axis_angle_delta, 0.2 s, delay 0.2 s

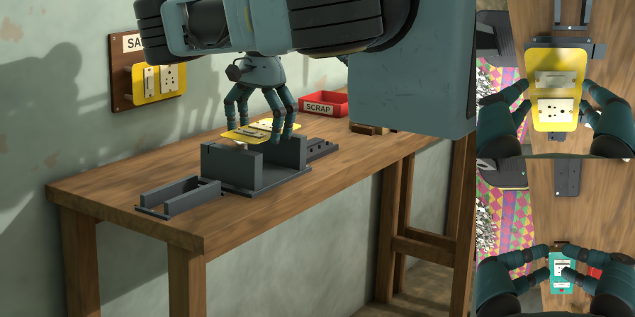R 396 -431 143, 0 0 -100, 100 0 0, 14, tips 19 -15 109, 19 15 109, -19 15 109, -19 -15 110. L 416 -94 94, 2 0 -100, 100 1 2, 76, tips 19 46 131, 19 -46 131, -19 -46 131, -19 46 131. Base. Camera -313 898 434, 59 -75 -31, -79 -62 0

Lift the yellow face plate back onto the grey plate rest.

right position: 0.0 0.0 0.0; rotation: -0.36 -0.93 0.01 0.1; gripper: 1.3; thumb: 0.0 0.0 0.0; index: 0.0 0.0 0.0; middle: 0.0 0.0 0.0; ring: 0.0 0.0 0.0
left position: 0.0 0.0 -1.2; rotation: 0.04 -0.98 0.17 0.1; gripper: 6.1; thumb: 0.0 -0.7 0.0; index: 0.0 1.1 0.0; middle: 0.0 1.2 0.0; ring: 0.0 -1.2 0.0
base: 0.0 0.0 0.0
